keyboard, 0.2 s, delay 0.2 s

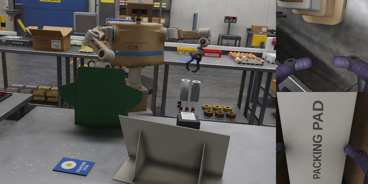R -174 603 1602, 0 100 -4, -4 -4 -100, 98, tips 0 -70 145, 0 45 147. L 421 482 2131, -35 93 -14, 81 37 45, 30, tips 0 24 130, 0 -23 130. Base. Camera 693, 2 30 95, 100 -6 0

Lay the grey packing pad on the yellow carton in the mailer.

R> z25 index 0 16 0
